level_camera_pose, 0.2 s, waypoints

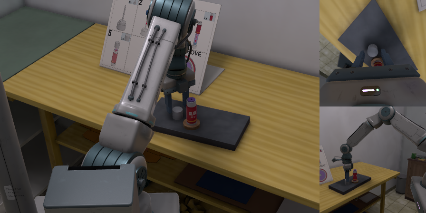R 11 925 1331, 0 100 0, 87 0 49, 49. Base. Camera 993, -3 57 82, 100 5 0
R503731583500600500587500549049 B500500500

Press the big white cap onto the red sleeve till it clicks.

R503735583
